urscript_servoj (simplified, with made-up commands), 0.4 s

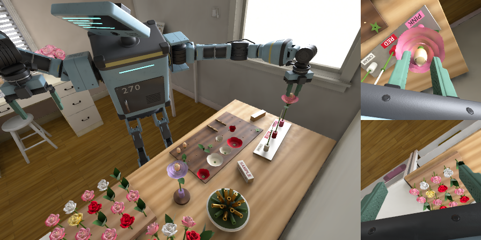R joints 25 122 17 119 129 -93 33, 320 -383 432, 0 0 -100, 0 100 0, 110. L joints 101 71 -71 46 80 -97 -47, 444 713 235, 0 0 -100, 38 92 0, 31. Torso joints 464. Base. Camera 1011 -84 780, -74 23 -63, 37 93 -9
right: servoj([0.4416, 2.1242, 0.2883, 2.0832, 2.2466, -1.6160, 0.5797])
right: rq_move(0)
left: servoj([1.7608, 1.2308, -1.2328, 0.8115, 1.3929, -1.6875, -0.8284])
left: rq_move(183)
set_torso([0.464])
set_base([0.000, 0.000, 0.0000])

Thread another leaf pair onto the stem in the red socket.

right: servoj([0.4425, 2.1231, 0.2873, 2.0835, 2.2459, -1.6164, 0.5794])
left: servoj([1.7997, 1.2354, -1.2198, 0.8340, 1.3711, -1.7365, -0.7972])
